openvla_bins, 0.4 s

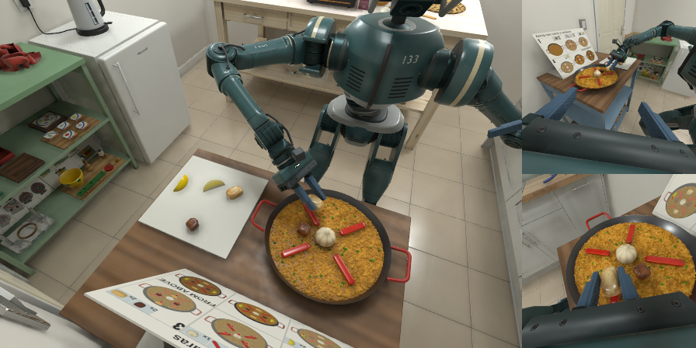R 143 70 702, 59 81 7, -70 55 -46, 31. L 575 -65 617, -94 29 17, -3 -60 80, 110. Base. Camera 664, -1 -65 -76

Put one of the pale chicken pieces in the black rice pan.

161 135 138 127 94 88 64 128 128 128 128 128 128 255 128 128 128
